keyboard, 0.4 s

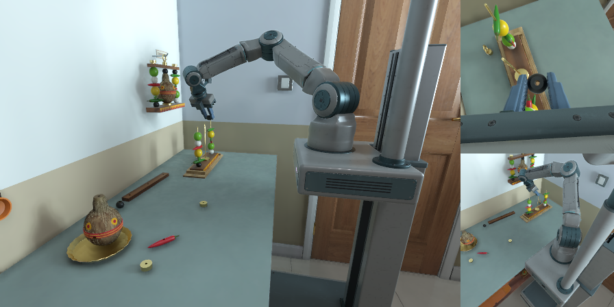R -102 159 1174, 26 82 51, 90 0 -44, 27. Base. Camera 434, 0 28 96, 100 -1 0

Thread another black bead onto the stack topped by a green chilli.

> a6 f4 w117 x9
